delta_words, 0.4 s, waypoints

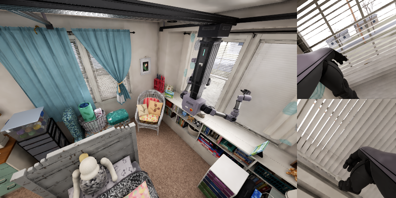R 1388 682 1294, -3 0 100, 100 0 3, 34, tips 15 22 124, 23 71 126, 5 71 125, -11 40 67, -27 38 60. L 948 486 1858, 44 89 10, -70 41 -58, 96, tips 15 12 123, 26 -105 124, 5 -106 125, -16 -106 122, -40 -102 103. Base. Camera 1318, 0 54 84, 100 0 0

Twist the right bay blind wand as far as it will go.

R down 6 tipaway 0 close 1t500501500i500500500m500499500r500500500l500500500 L down 6 B500500500
